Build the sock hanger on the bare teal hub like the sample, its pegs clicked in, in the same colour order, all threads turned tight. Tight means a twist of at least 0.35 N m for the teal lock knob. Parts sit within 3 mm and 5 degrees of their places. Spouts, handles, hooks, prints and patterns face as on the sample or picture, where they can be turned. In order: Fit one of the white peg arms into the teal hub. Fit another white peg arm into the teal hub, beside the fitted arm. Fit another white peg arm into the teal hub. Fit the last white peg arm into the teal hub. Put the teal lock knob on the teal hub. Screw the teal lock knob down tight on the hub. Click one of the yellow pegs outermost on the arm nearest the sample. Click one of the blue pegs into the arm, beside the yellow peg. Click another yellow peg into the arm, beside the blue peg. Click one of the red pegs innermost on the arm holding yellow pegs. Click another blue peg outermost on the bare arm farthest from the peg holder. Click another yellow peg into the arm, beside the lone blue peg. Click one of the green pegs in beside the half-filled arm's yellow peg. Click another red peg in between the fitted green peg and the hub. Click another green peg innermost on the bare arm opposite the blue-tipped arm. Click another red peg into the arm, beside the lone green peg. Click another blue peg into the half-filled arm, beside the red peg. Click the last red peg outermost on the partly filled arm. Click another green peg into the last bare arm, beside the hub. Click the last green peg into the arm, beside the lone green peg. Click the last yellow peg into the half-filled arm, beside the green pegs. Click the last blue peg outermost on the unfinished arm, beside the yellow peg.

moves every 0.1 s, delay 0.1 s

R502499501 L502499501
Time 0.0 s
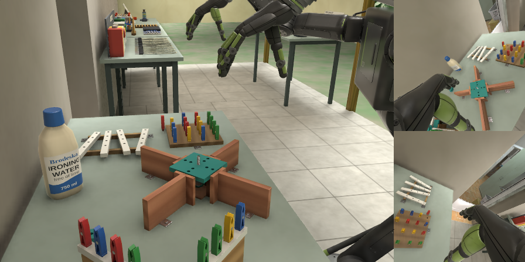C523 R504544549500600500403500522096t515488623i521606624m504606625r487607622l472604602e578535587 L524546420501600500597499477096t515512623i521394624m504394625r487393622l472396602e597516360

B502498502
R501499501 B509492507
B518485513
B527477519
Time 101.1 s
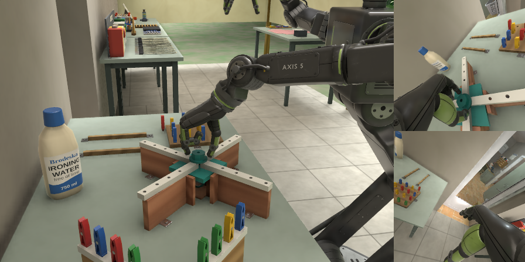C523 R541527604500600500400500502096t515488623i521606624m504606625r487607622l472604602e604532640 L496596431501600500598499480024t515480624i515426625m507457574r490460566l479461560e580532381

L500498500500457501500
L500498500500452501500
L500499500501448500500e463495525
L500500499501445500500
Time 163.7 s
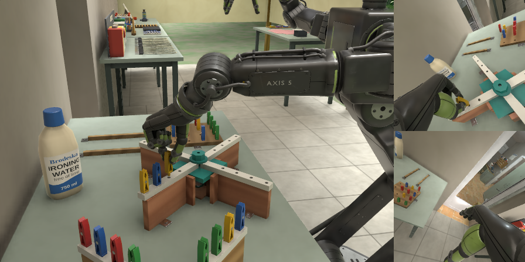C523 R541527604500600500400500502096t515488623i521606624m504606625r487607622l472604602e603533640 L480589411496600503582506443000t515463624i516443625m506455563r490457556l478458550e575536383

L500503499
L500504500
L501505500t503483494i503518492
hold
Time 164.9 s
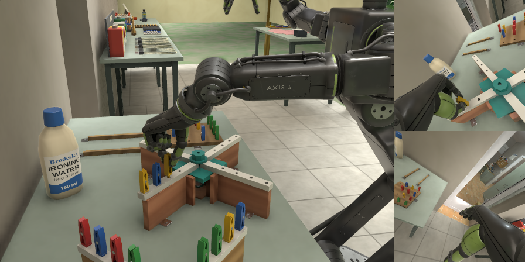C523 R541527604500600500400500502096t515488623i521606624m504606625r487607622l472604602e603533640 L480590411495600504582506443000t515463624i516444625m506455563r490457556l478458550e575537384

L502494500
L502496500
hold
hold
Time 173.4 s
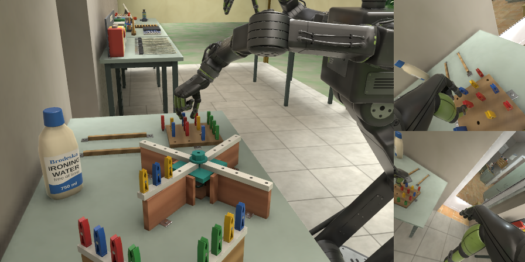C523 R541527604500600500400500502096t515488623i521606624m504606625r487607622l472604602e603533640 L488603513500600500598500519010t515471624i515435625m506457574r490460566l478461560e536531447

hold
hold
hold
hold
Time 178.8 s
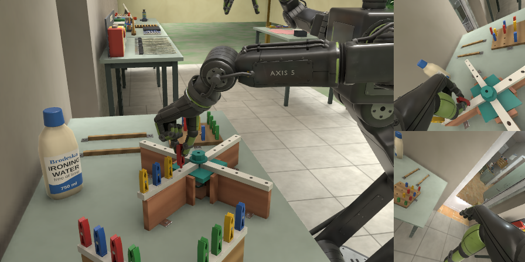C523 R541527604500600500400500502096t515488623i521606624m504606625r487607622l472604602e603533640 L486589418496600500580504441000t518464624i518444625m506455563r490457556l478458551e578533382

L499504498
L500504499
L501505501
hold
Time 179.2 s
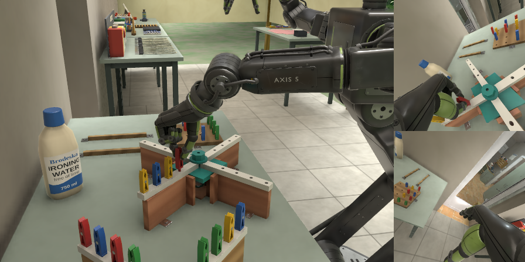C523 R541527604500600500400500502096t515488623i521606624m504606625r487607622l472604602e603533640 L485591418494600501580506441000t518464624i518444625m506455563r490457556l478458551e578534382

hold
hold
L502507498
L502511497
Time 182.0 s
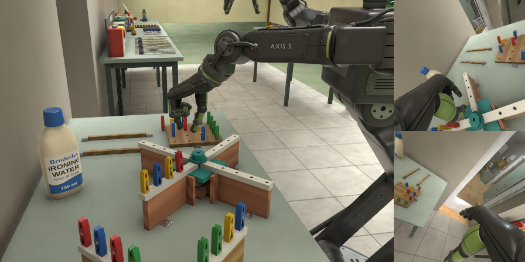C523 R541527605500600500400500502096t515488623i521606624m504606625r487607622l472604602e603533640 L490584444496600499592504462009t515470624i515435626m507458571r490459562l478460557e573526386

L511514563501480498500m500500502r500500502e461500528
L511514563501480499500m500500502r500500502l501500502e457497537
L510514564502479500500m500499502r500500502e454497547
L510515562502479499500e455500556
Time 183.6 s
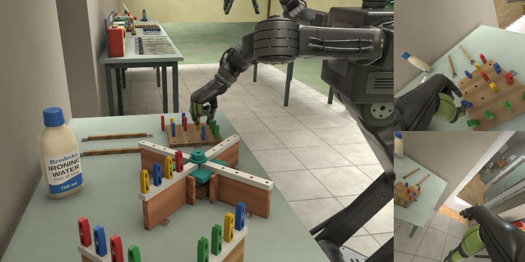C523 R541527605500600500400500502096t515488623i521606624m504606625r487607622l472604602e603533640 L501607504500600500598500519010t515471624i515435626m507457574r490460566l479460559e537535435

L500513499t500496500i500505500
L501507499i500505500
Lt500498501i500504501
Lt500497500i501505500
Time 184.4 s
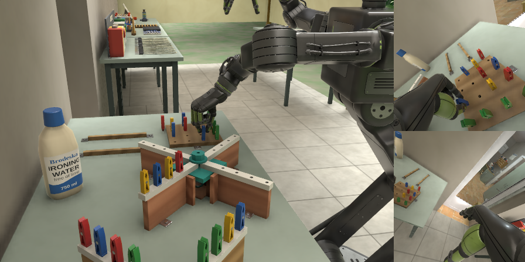C523 R541527605500600500400500502096t515488623i521606624m504606625r487607622l472604602e603533640 L501611504500600500598500519001t515466625i516444626m507457574r490460566l479460559e537537436

L501497498t502480492i503518492e500494501
L501486499t502481493i503518492m500500497r500500497
L502474496500499500500t502481493i504519492m500500497r500500497l501499498
L508467476500496500500m500500497l501499498
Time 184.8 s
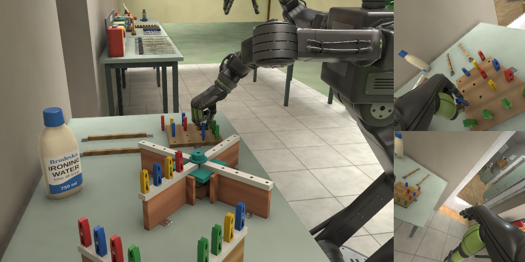C523 R541527605500600500400500502096t515488623i521606624m504606625r487607622l472604602e603533640 L501605503500600500598500520000t515465624i516445625m507457570r490460562l479460556e537533435

L514465455500493500500m500500497r500500497l501499498
L518468442500489500500m500500497l500500498e521478452
L519474438500486500500m500500497r500499497l500500498e524483455
L520478436500484500500e528489455
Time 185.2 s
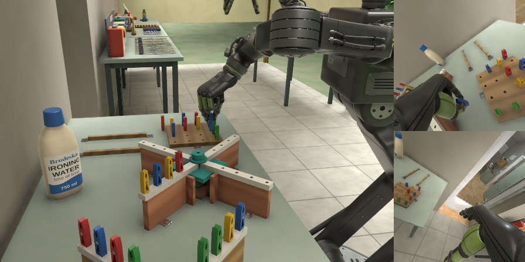C523 R541527604500600500400500502096t515488623i521606624m504606625r487607622l472604602e603533640 L506593484500600500595500532000t515465624i516445626m507457566r490460559l479459553e543526421

L520481436500483500500m500499497r500499498l500499498e533492453
L521487434500483499500e538497453
L521493433499483499500e541503455
L521496432499483500500m500499499r500499499e544507460
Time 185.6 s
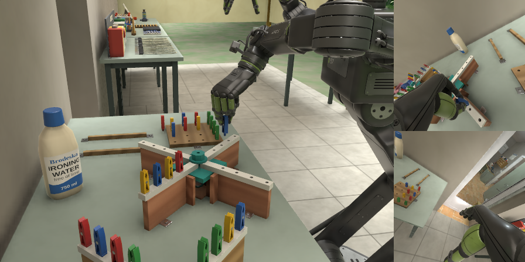C523 R541527605500600500400500502096t515488623i521606624m504606625r487607622l472604602e603533640 L516586452500600500582500557000t515465624i516445626m507456563r490459557l478458551e562524395

L521498433500483500500e548511463
L521498433500483499500e552513466
L520499435499484499500
L519499439499488500500
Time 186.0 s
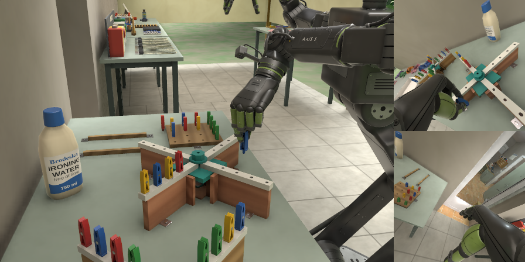C523 R541527604500600500400500502096t515488623i521606624m504606625r487607622l472604602e603533640 L524586423500600501566499575000t515465624i516445626m507455563r490458556l478458551e584530379

L518500445499491500500
L513504460499495500500
L509508474
L504506487
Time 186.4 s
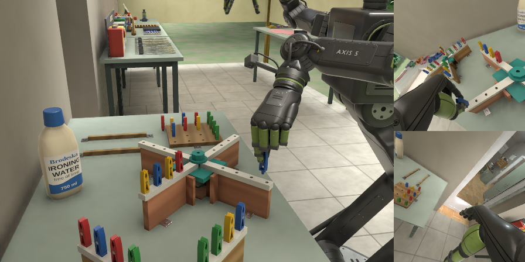C523 R541527604500600500400500502096t515488623i521606624m504606625r487607622l472604602e603533640 L530588405500600500559500581000t515465624i516445626m507455563r490458556l478458551e602537374

L501502496
hold
hold
hold
hold
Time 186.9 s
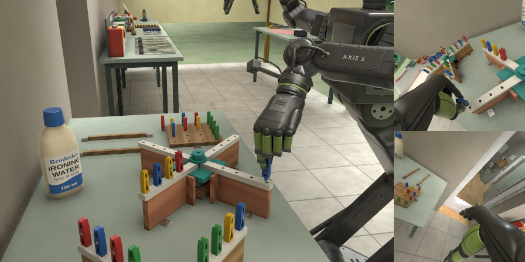C523 R541527604500600500400500502096t515488623i521606624m504606625r487607622l472604602e603533640 L530588404500600500559500581000t515465624i516445626m507455563r490458556l478458551e603538374

L503500504499496501500
L504501507498493502500
L503501505499496502500
L501500502500499501500
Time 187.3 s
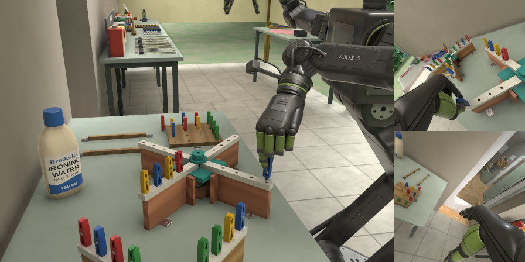C523 R541527604500600500400500502096t515488623i521606624m504606625r487607622l472604602e603533640 L531589406498600498554503584000t515465624i516445626m507455563r490458556l478458551e601537374

hold
hold
L501500499
L501502498499500500500
L501504498t503481493r499499500
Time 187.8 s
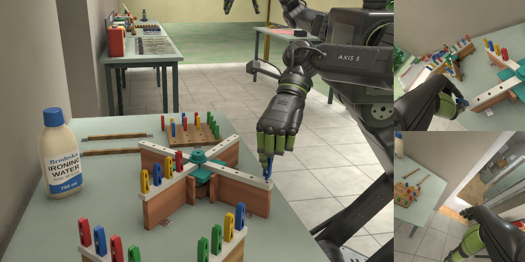C523 R541527604500600500400500502096t515488623i521606624m504606625r487607622l472604602e603533640 L531589405498600498554503584000t515465624i516445626m507455563r490458556l478458551e601537374

L501504498
L501505499
L501505500
L501504500
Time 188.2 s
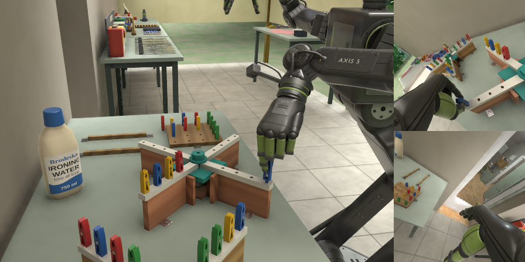C523 R541527605500600500400500502096t515488623i521606624m504606625r487607622l472604602e603533640 L531591405498600497554504584000t515464624i516445626m507455563r490457556l478458551e601537374

hold
hold
L501506500
L502509500
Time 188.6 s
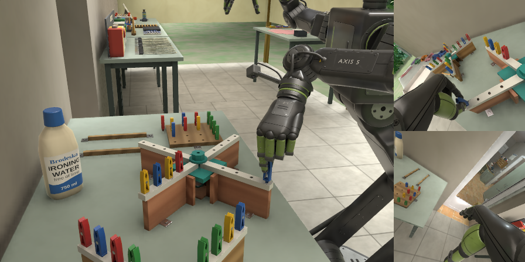C523 R541527605500600500400500502096t515488623i521606624m504606625r487607622l472604602e603533640 L531591405497600497554504584000t515464624i516444626m507455563r489457556l478458551e601537374

L503511500
L503513499
L502513499
L503514499t502482494
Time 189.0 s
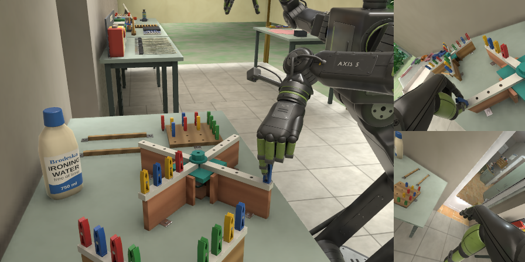C523 R541527605500600500400500502096t515488623i521606624m504606625r487607622l472604602e603533640 L531593405497600497554505584000t515464624i516444626m507455563r489457556l478458551e601538374

L503514499
hold
hold
L501506499t501487496i502515495
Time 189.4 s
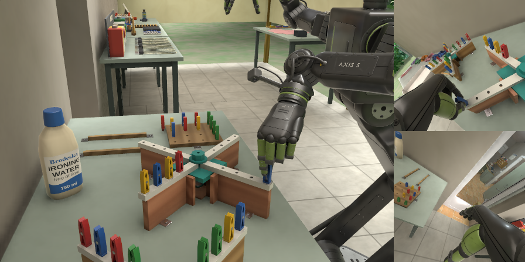C523 R541527605500600500400500502096t515488623i521606624m504606625r487607622l472604602e603533640 L531593405496600496554505584000t515463624i516444626m507455563r489457556l478458551e601538374

L500500498t501496499i501505499
L500498498t500501500i500499500
L500494499t500502500i500497500
L499479503t500504499i499495499
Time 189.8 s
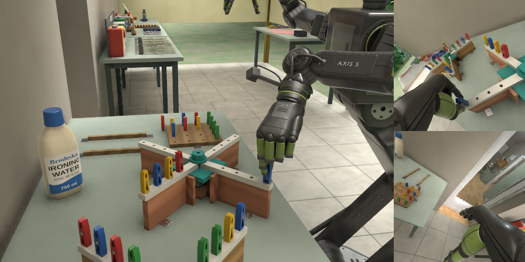C523 R541527604500600500400500502096t515488623i521606624m504606625r487607622l472604602e603533640 L531592405498600497554503584002t515466624i516442626m507455563r489457556l478458551e601538374

L496466511500501500500t500507500i499492499m500501505r500501502l500500503
L487475530500503500500t500505500i499494499m500501504r500502506l500501503e468481508
L477491548500506500500t500502501m499501507r500501504l501502506e448474517
L471503557500510499500m499499504l501501503e442476523
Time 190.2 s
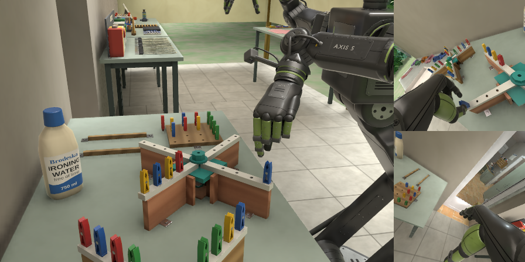C523 R541526604500600500400500502096t515488623i521606624m504606625r487607622l472604602e603533640 L529583411498600497556503583011t515471624i515435625m507456566r490459559l478459553e594533376

L471508558501512499500i500501500m500499504r500500502l500500503e445484528
L472509557501513500500m500500502l500500502e448489533
L474509557501514500500m500500502r500500502e453493535
L474508556501514500500m500500502r500500502e457495538
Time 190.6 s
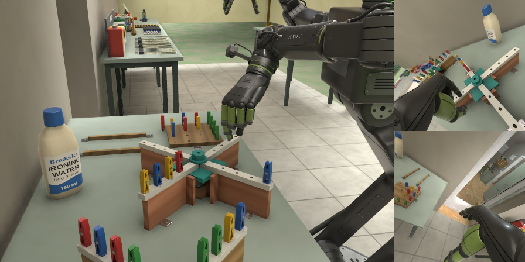C523 R540527605500600500400500502096t515488623i521606624m504606625r487607622l472604602e603533640 L516585436499600498569503573011t515471625i515435625m506455571r490459562l478460557e569525388

L474508556501514500500m500500502r500500502l501500501
L473508556501514500500
L472509556501514500500m500501501r500500501
L472508556501514500500m500501501r500501501l500501501e472504544
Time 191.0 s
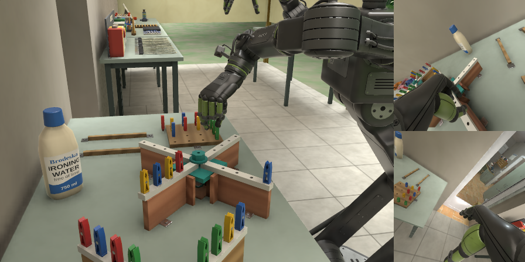C523 R541527605500600500400500502096t515488623i521606624m504606625r487607622l472604602e603533640 L502590465499600499584501554010t515471625i515435625m506456573r490459565l479460559e548525411

L473508556501514500500e475505546
L473508555500513500500e479506545
L473508555500513501500e482509547
L473509554501514501500e486512545
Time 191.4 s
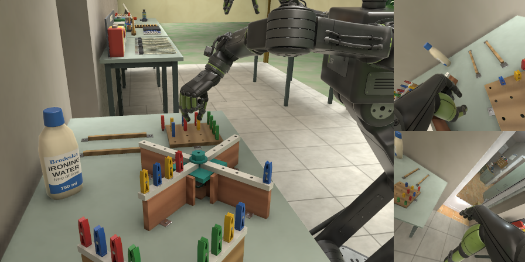C523 R541527605500600500400500502096t515488623i521606624m504606625r487607622l472604602e603533640 L490594490500600499593500536010t515471625i515436625m506457574r490460566l478461560e539528432

L472508554501513500500e489513548
L474507549500509500500e493513548
L478507543500505501500e496513548
L484509531
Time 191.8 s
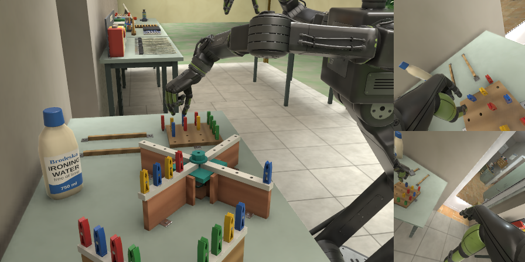C523 R541527605500600500400500502096t515488623i521606624m504606625r487607622l472604602e603533640 L480598512501600499598499521010t515471625i515436625m506457574r490460566l478461560e536532448

L490511519
L495507507
L498501500
hold
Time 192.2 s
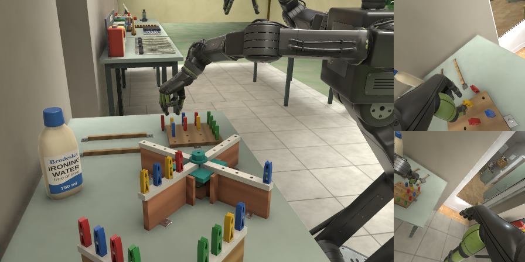C523 R541527605500600500400500502096t515488623i521606624m504606625r487607622l472604602e603533640 L475603523500600499598500520010t515471625i515436625m506457574r490460566l478461560e536537460

hold
hold
hold
L501499498
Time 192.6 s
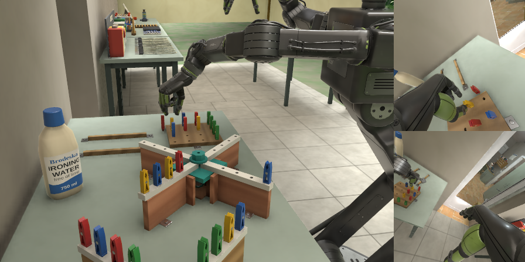C523 R541527605500600500400500502096t515488623i521606624m504606625r487607622l472604602e603533640 L475602522500600500598500520010t515471625i515436625m506457574r490460566l478461560e536537460

hold
hold
hold
L501509499
L500518500500499500500t500499500
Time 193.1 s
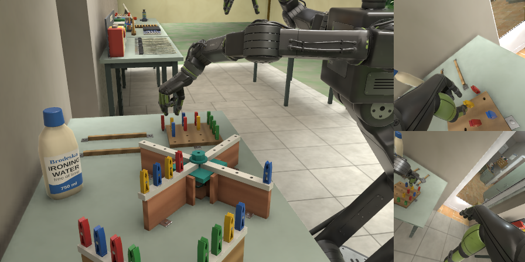C523 R541527605500600500400500502096t515488623i521606624m504606625r487607622l472604602e603533640 L475603522500600500598500520010t515471625i515436625m506457574r490460566l478461560e536538460

L501519500t501494498i501503499l501500499e501520504
L501514500t500495500i500503501l501500500
L501507498t500496500i500502501
Lt500498501i500502501
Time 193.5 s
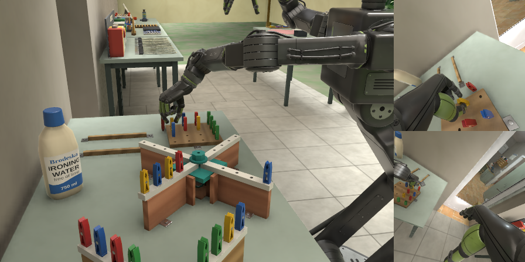C523 R541527605500600500400500502096t515488623i521606624m504606625r487607622l472604602e603533639 L475611522500600500598500521004t515466624i516438625m506457574r490460566l479461560e536544461

Lt500496500i501506500
Lt500496500
Lt500495500i501506500
Lt501493498i501507498l500500499
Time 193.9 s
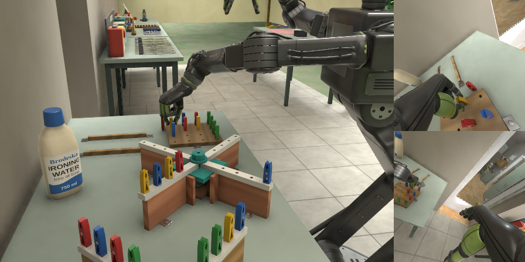C523 R541527605500600500400500502096t515488623i521606624m504606625r487607622l472604602e603533639 L475611522500600500598500521000t515464625i516441626m506457574r490460566l479461560e536544461

Lt501487495i502513495m500500497r500500497l500500498
L501497499t502481492i503519491l501500497
L501485500i503518492m500500497r500500497
L502471498t502481493i503519493m500500497r500500497l501499497
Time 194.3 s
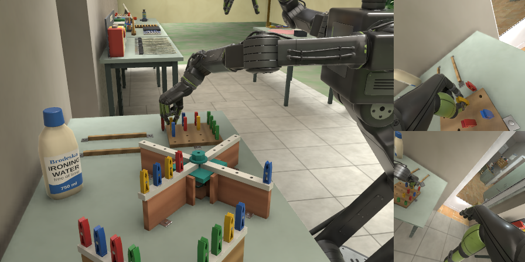C523 R541527605500600500400500502096t515488623i521606624m504606625r487607622l472604602e603533639 L475610522500600500598500520000t515463624i516443625m507457571r490460563l479461557e536543461

L505457490500498500500m500500497
L510451479501496500500i502519492m500500497r500500497l500500498
L518462460501493500500m500500497r500499497l500500498e501476460
L526479443500489500500e505482447
